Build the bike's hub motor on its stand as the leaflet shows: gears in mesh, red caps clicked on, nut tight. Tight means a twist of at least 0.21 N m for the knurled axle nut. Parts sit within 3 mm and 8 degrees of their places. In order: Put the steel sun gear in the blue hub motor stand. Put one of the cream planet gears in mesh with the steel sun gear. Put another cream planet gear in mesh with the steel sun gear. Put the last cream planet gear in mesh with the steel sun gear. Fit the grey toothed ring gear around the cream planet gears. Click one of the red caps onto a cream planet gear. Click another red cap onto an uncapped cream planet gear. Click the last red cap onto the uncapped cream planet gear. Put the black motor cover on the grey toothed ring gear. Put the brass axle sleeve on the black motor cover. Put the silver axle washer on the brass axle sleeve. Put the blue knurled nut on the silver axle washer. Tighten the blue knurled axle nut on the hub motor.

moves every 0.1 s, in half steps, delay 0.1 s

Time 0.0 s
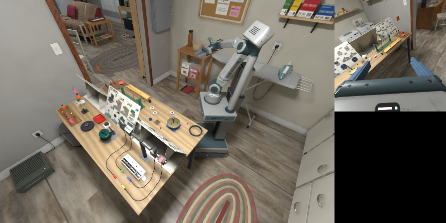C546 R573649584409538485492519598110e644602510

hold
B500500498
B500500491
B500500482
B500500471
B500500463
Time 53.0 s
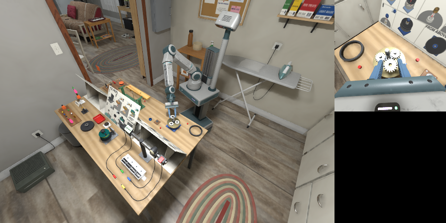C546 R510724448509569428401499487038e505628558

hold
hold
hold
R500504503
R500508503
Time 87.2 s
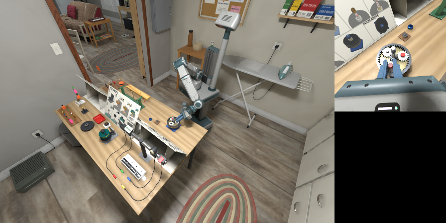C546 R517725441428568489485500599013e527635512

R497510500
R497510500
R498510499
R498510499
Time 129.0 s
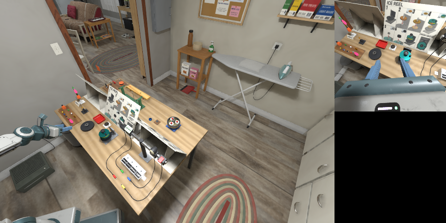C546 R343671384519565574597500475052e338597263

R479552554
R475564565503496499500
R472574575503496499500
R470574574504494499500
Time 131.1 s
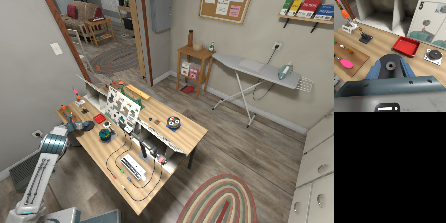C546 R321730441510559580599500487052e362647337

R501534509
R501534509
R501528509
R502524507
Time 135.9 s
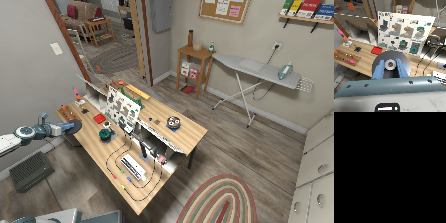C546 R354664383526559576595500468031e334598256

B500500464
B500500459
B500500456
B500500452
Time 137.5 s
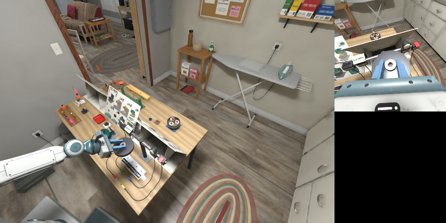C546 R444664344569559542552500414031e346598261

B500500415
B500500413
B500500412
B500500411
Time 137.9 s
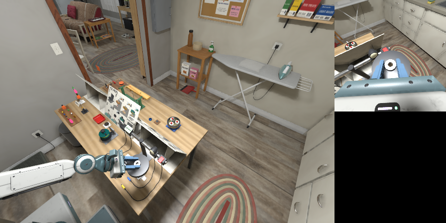C546 R467664316577559523529500404031e351598260

B500500410
B500500410
B500500410
B500500411
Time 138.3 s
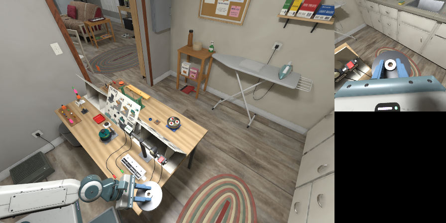C546 R482664282581559502502500400031e356598258

B500500411
B500500411
B500500412
B500500414
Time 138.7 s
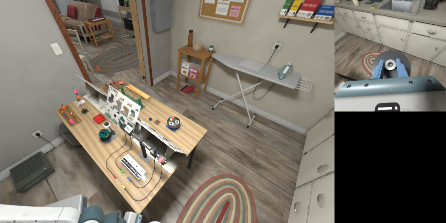C546 R489664245578559481476500403031e360598255

B500500415
B500500416
B500500418
B500500421
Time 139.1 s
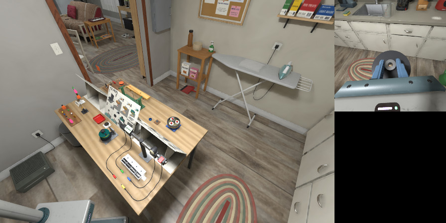C546 R485664210571559462453500412031e363598252

B500500423
B500500426
B500500429
B500500432
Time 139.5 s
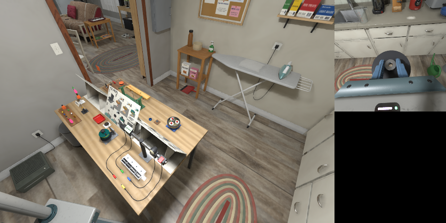C546 R475664180561559447434500425031e365598248

B500500434
B500500438
B500500442
B500500446
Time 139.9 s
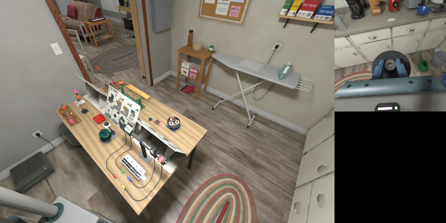C546 R461664156550559436421500439031e366598244

B500500449
B500500453
B500500457
B500500462
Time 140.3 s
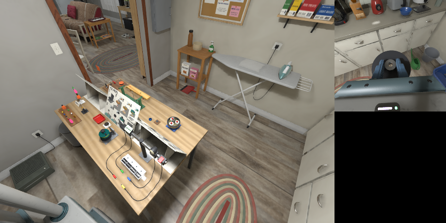C546 R447664140540559430413500451031e366598241

B500500466
R501500502 B500500470
B500500474
B500500479
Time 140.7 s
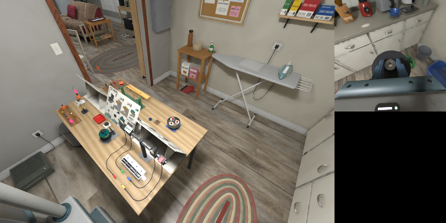C546 R437664132533559426409500459031e366598239

R500498500 B500500484
R501498502 B500500489
B500500493
B501500497
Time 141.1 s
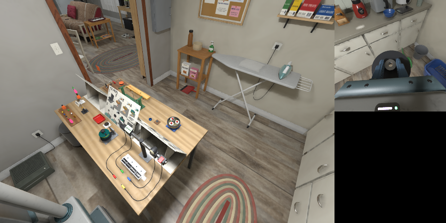C546 R432664127529559425407500464031e366598238

B508500499
B520500501
B533500501
B544500501
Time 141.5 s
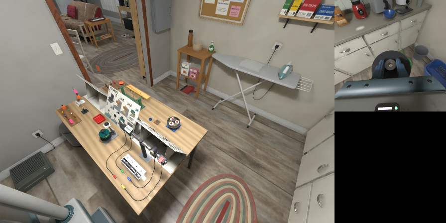C546 R435663124529559425407500464031e369598235

B554500500
B560500500
B564500500
B564500500
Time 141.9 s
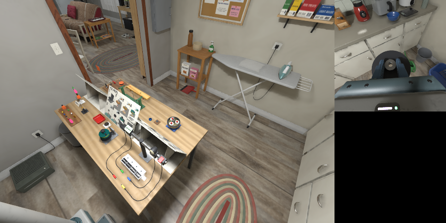C546 R454664109529559425407500464031e386598222

B561500501
B556500501
B548500500
B537500500
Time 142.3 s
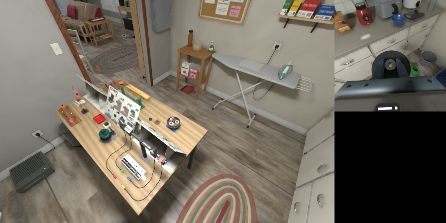C546 R474664093529559425407500464031e406598205

B524500500
B511500500
B504500502
B505500508
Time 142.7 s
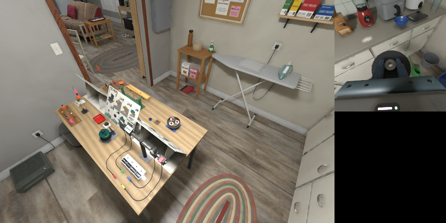C546 R481664087529559425407500464031e415598198

B510500516
B516500524
B521500531
B526501538
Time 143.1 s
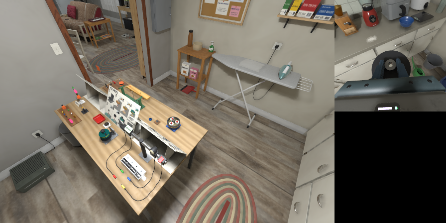C546 R490664089533559426409500459031e418598196

R503500501 B530501544
B534501549
B538502554
B542502561
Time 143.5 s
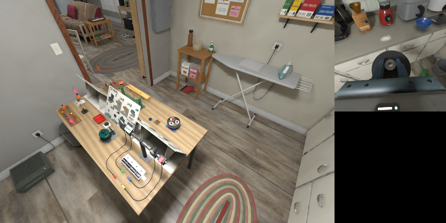C546 R515664094542559431415500448031e429598192

B545503565
B548503569
R501498502 B551504574
B554504577
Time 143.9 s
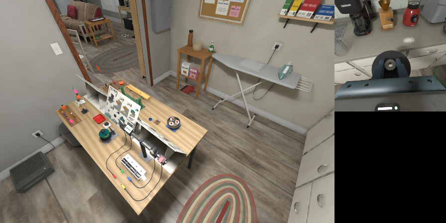C546 R546664107553559440425500434031e446598188

B556504579
B557504581
B559505584
R508504506 B560505585
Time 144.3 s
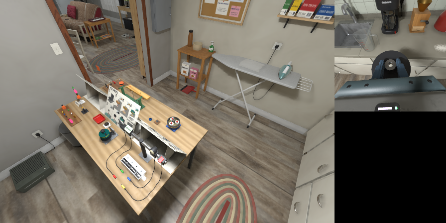C546 R587663135568559456445500416031e468598187

B560505584
B559505584
B559505584
B559505582
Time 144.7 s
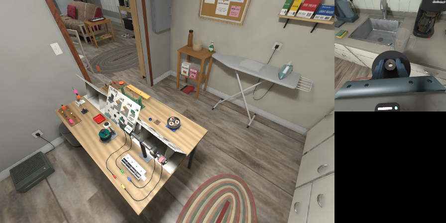C546 R620663173576559475468500405031e491598192

B557505581
B555505578
B553504575
B551504570
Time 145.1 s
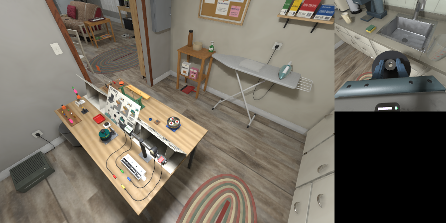C546 R641663216580559494492500400031e512598202

B549504567
B546504565
B542503558
B537503551
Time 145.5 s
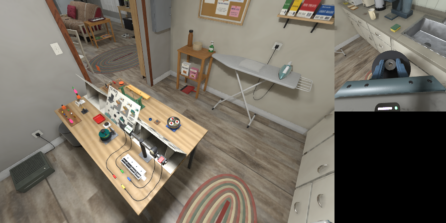C546 R650663255580559510513500401031e527598215

B533502546
R501502501 B530502540
B526502532
B521501526
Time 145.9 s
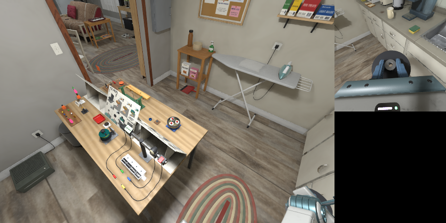C546 R651663282578559522527500404031e535598226

B516501518
R503502500 B511501513
R503504500 B505501508
B502501504
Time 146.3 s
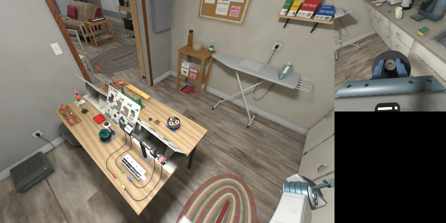C546 R652663293577559526532500405031e539598232

B505501503
B511501503
R510506503500500500500 B517501501
B523501497
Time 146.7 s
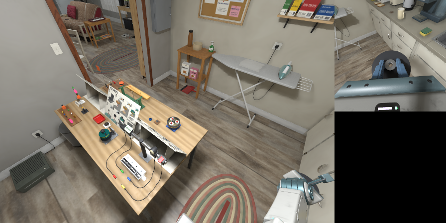C546 R651663297577559527533500406031e541598233

B528501494
B533500492
B539500491
B544500491
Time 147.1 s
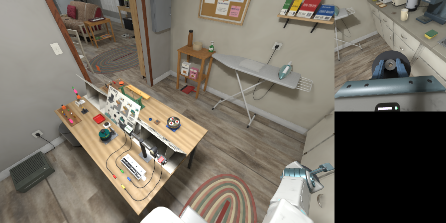C546 R660663307576559527534500406031e549598242

B549499492
B553499491
B558499493
B562499495
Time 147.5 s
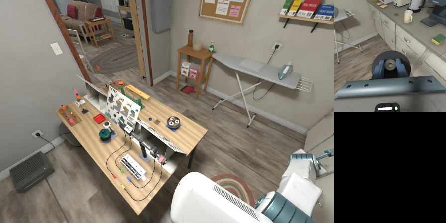C546 R675664320576559527533500406031e562598258

B565498495
B567498496
B570498497
B572499500
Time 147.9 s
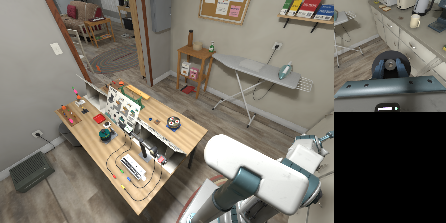C546 R695663343576559526532500405031e579598279

B573499500
R500502500 B574499501
B575499501
B575499502
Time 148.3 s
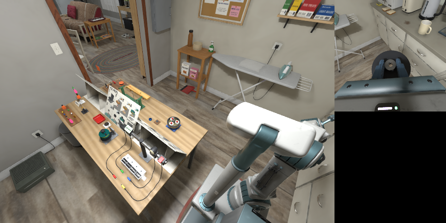C546 R716663366577559526532500405031e600598302

B574499502
B573499502
B572499502
B570499502
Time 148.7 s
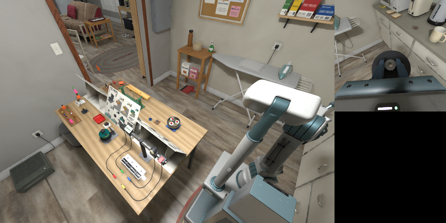C546 R737663390577559526532500405031e621598326

B568499502
B565500503
B561500503
B558500502
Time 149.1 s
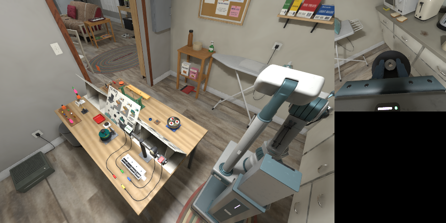C546 R756663412576559526532500405031e640598348

B554500500
B549500500
B544500500
B539500500
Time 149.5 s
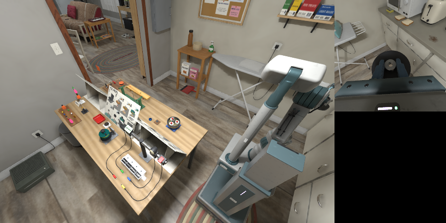C546 R770664430576559526532500405031e656598366

B534500500
B529500500
B523500499
B517500500
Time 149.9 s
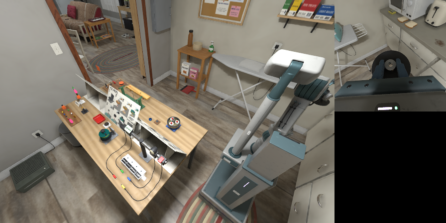C546 R780664440576559526532500405031e666598377

B511500500
hold
hold
hold
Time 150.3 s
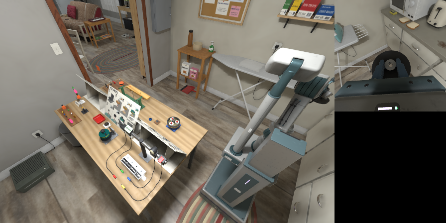C546 R782664444576559526533500405031e669598381

hold
hold
hold
B500500500
B502500502
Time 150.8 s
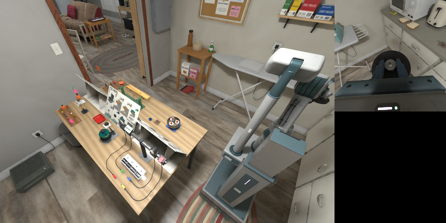C546 R782664443577559526533500405031e669598381

B506500506
B512500512
B517500518
B522501523
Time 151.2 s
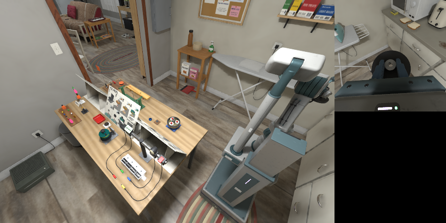C546 R782664446576559527534500406031e670598383

B528501528
B533501531
R494498502 B537501534
B542502541
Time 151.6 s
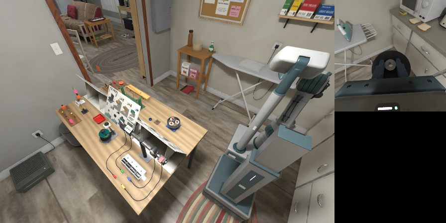C546 R784664463574559533541500409031e675598392

B546502546
B550502548
B554503550
B558503555
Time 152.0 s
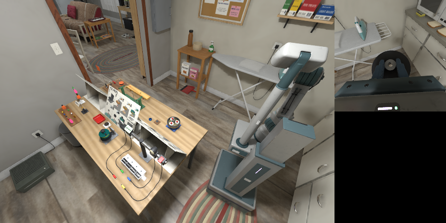C546 R781664494569559542552500415031e683598409

R497498499 B561503557
B564504559
B567504564
B570505565
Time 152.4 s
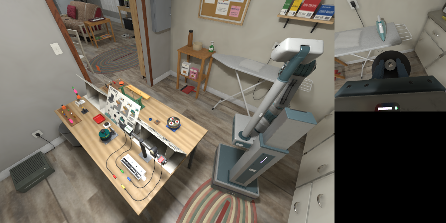C546 R772664533561559553566500425031e690598432

B572505565
B573505567
B574505568
B575505569
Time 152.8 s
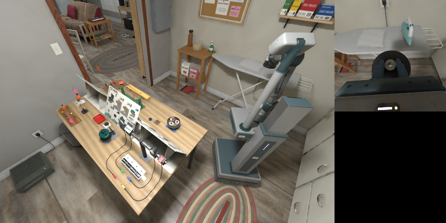C546 R756664570550559563578500438031e693598460

B575505570
B575505570
B575506570
B575505569
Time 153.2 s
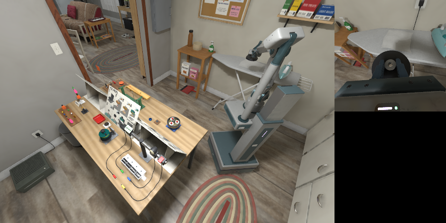C546 R725664616534559573591500458031e691598491

B574505567
B572505566
B570505566
B568505563
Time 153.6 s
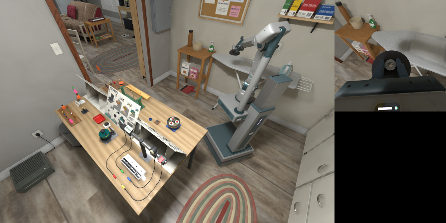C546 R694664645520559578597500475031e682598520

B566505560
B563504558
B559504553
B556504551
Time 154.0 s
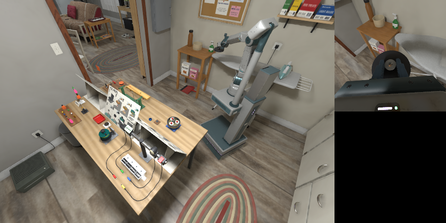C546 R651664671503559581600500497031e669598543

R501498498 B553503548
B549503542
B544502538
B539502534
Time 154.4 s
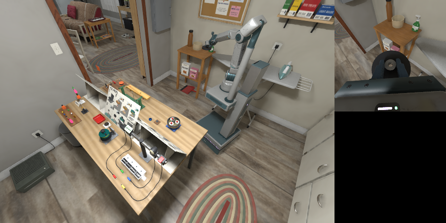C546 R622664683492559580599500510031e655598560

R501498499 B535502528
B530501524
B525501518
B520501514
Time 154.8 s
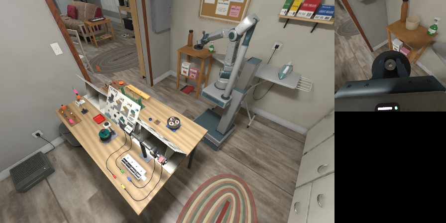C546 R597664689483559579598500522031e644598570

R503498500 B515501511
B509501506
B504501502
B507501501
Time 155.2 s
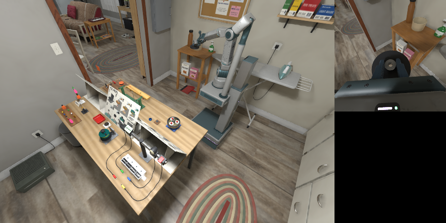C546 R586664692479559578597500526031e639598575

B519501502
B535501500
B548500493
B555499490
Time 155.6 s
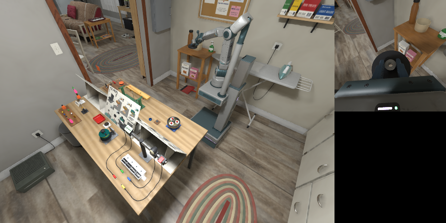C546 R578663695477559578596500528031e634598580

B557499491
B554499492
B546499493
B533499494
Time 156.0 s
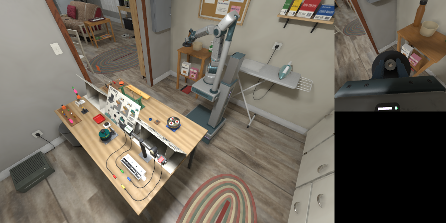C546 R562664713478559578596500527031e617598596

B517499495
B505499499
B502499507
B504499517
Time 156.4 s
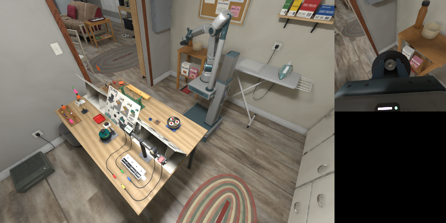C546 R557664720479559578597500526031e610598603

B508499526
B511499533
R499500498 B513499538
B516499544
